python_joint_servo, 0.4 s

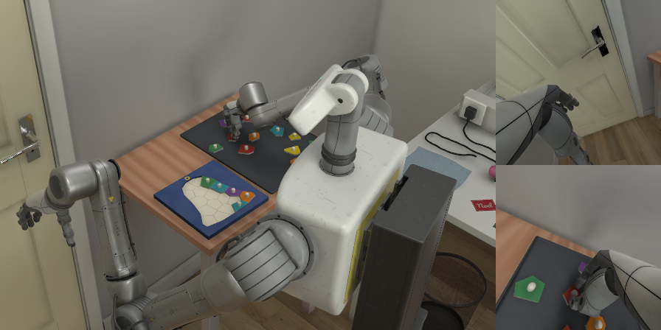R joints 34 76 -64 97 32 -52 89, 627 -554 25, 0 0 -100, 82 -57 0, 8, tips 16 33 134, 17 68 135, 7 47 80, -11 44 71. L joints 37 12 -6 118 9 -115 20, 635 226 224, 0 0 -100, -100 0 0, 104, tips 9 10 133, 25 -112 135, 6 -113 135, -11 -113 131. Torso joints 742. Base. Camera -297 971 1341, 38 -68 -63, -86 -51 3
right.servo_j([0.600, 1.328, -1.112, 1.685, 0.566, -0.910, 1.559])
right.gripper.move(0.008)
right.move_thumb(0.016, 0.033, 0.134)
right.move_index(0.017, 0.068, 0.135)
right.move_middle(0.007, 0.047, 0.080)
right.move_ring(-0.011, 0.044, 0.071)
left.servo_j([0.646, 0.202, -0.099, 2.052, 0.152, -2.011, 0.347])
left.gripper.move(0.104)
left.move_thumb(0.009, 0.010, 0.133)
left.move_index(0.025, -0.112, 0.135)
left.move_middle(0.006, -0.113, 0.135)
left.move_ring(-0.011, -0.113, 0.131)
torso.move(0.742)
base.move(0.000, 0.000, 0.000)

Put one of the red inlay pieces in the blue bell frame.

right.gripper.move(0.001)
right.move_thumb(0.017, 0.038, 0.134)
right.move_index(0.018, 0.063, 0.135)
right.move_middle(0.007, 0.047, 0.079)
